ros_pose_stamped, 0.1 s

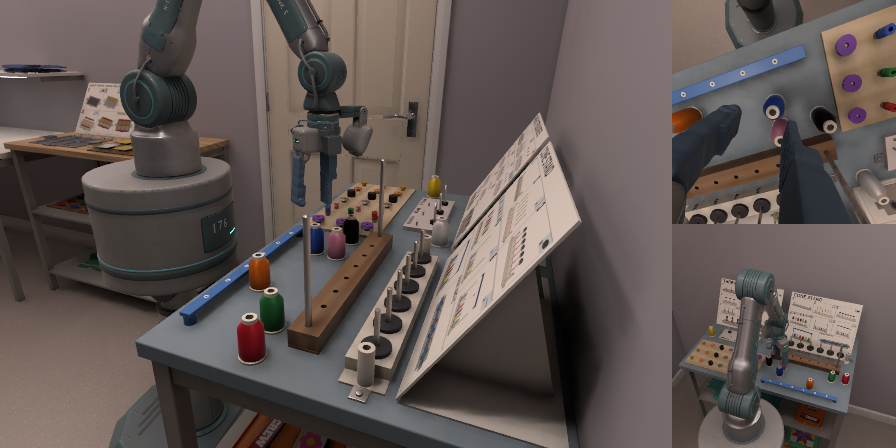R 444 -41 124, 0 -1 -100, 65 76 0, 50. Base. Camera 716 -834 395, -27 89 -37, 95 30 1
pose: {position: {x: 0.4441, y: -0.0406, z: 0.1242}, orientation: {x: 0.344, y: 0.939, z: -0.002, w: 0.003}}
gripper: {position: 0.0503}
base: {forward: 0.0000, left: 0.0000, turn_left: 0.000}

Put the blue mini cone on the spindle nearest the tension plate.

pose: {position: {x: 0.4441, y: -0.0375, z: 0.0955}, orientation: {x: 0.345, y: 0.939, z: 0.001, w: 0.000}}
base: {forward: 0.0001, left: -0.0001, turn_left: 0.000}
